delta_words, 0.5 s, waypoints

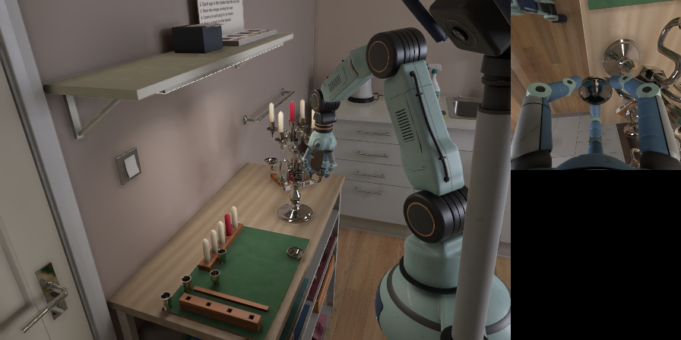R 203 566 1154, -2 100 1, -53 -2 85, 46, tips 0 -31 146, 26 15 146, -28 15 146. Base. Camera 775, -2 43 90, 100 4 0

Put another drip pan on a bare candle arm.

R up 2 tipaway 0 open 1t500498500i501501500m498501500 B500500500
